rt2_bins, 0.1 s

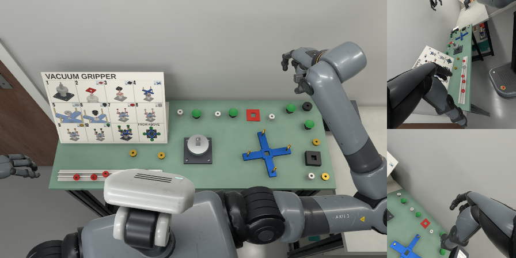R 402 -456 407, 0 1 -100, 100 -6 0, 41, tips 17 6 120, 27 84 119, 6 44 75, -13 40 67. L 347 377 273, -1 1 -100, -33 94 1, 96, tips 17 13 122, 29 -106 123, 6 -107 125, -18 -107 121. Camera -39 -46 1141, 43 -12 -89, -25 -97 0

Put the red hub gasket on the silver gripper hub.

0 136 129 104 129 128 125 160 128 119 126 129 137 129 128 128 130 128 128 129 128 128 128 128 128 128 0 128 128 128 128 128 128 128 128 128 128 128 128
